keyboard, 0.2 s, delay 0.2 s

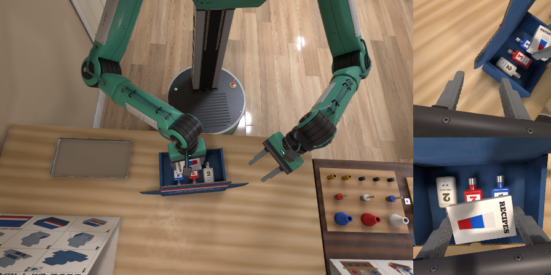R -4 813 193, 4 98 -20, -97 -1 -23, 84. L 214 714 154, -53 76 -37, -58 -1 82, 50. Base. Camera 1791, 7 94 33, 100 -7 0

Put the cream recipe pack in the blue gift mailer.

R> d2 f27 s4 e1 x10
